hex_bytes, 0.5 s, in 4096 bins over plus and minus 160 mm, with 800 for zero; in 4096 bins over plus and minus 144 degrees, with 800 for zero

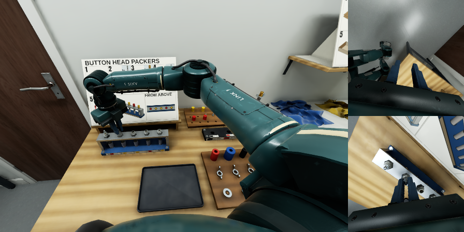R -230 372 370, 1 100 2, 54 -2 84, 10. L -436 255 7, -1 100 0, -50 -1 86, 29. Base. Head -30 39. Camera 493, 0 63 78, 100 0 0

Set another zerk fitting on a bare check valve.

8048037577FE7FB7FFF0A800800800800800800BBA800800800800800
